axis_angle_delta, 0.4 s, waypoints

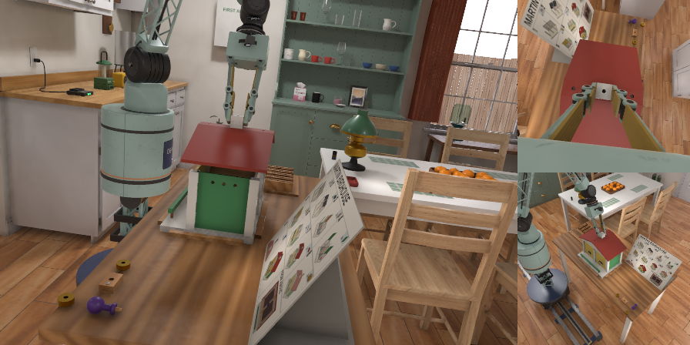R 468 -480 311, 0 -43 -90, -100 1 0, 35. Base. Camera 597 -1664 496, -4 96 -28, 99 8 11

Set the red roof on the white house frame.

position: 0.0 0.1 -0.4; rotation: 0.97 0.20 -0.11 0.6; gripper: 2.6
